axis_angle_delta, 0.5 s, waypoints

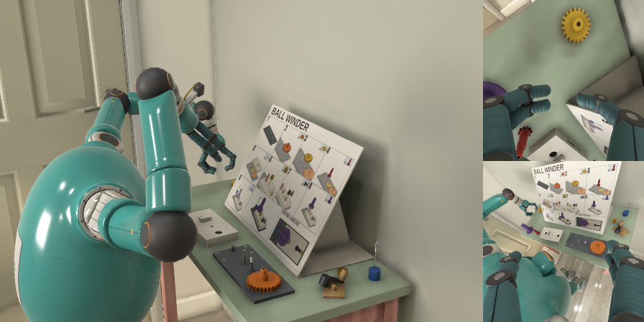R 222 -197 1337, 44 60 -67, 55 -77 -32, 126, tips 0 -75 146, 12 74 147, -12 74 147. L 440 453 998, 21 -3 -98, 86 -48 19, 35, tips 0 27 130, 12 -25 131, -12 -25 130. Base. Camera -35 -1433 1722, 27 90 -33, 96 -29 -3

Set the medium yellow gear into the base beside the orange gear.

right position: 0.1 0.0 -0.1; rotation: -0.15 0.98 0.13 0.1
left position: 6.8 8.0 -4.5; rotation: 0.18 0.98 -0.09 8.3; thumb: 0.0 0.0 0.0; index: 0.0 0.0 0.0; middle: 0.0 0.0 0.0
base: 0.0 0.0 0.0
